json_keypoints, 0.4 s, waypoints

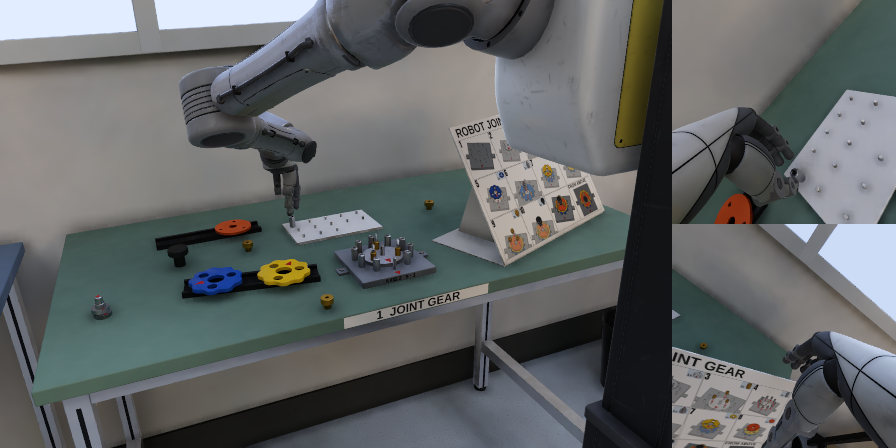R 559 -359 354, 0 0 -100, 100 0 0, 104, tips 9 -10 133, 25 112 135, 7 113 135, -11 113 131. L 769 238 63, 0 0 -100, -93 38 0, 23, tips 15 -31 134, 26 -70 135, 7 -71 135, -11 -44 71. Base. Camera -458 552 514, 88 -30 -37, -35 -94 -5
{"right": {"points": [559.2, -358.8, 473.7, 497.1, -358.8, 353.8, 620.8, -358.8, 353.6], "thumb": [8.8, -10.0, 133.1], "index": [24.9, 112.3, 134.9], "middle": [6.5, 112.7, 135.3], "ring": [-11.4, 113.1, 131.3]}, "left": {"points": [769.8, 238.7, 182.7, 749.2, 246.6, 62.8, 789.4, 230.2, 62.6], "thumb": [15.3, -30.8, 134.3], "index": [25.6, -70.3, 135.3], "middle": [6.8, -70.6, 135.2], "ring": [-10.6, -43.5, 70.9]}, "base": [0.0, 0.0, 0.000]}

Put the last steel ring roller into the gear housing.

{"right": {"points": [559.7, -358.8, 473.4, 497.7, -358.8, 353.5, 621.4, -358.8, 353.3], "thumb": [8.8, -9.9, 133.1], "index": [24.9, 112.2, 134.9]}, "left": {"points": [770.5, 238.4, 175.5, 751.8, 246.0, 55.4, 789.6, 230.6, 55.5], "thumb": [15.3, -32.8, 134.3], "index": [25.6, -68.3, 135.3], "middle": [6.8, -68.6, 135.2], "ring": [-10.6, -43.4, 70.3]}, "base": [-0.1, -0.1, 0.000]}
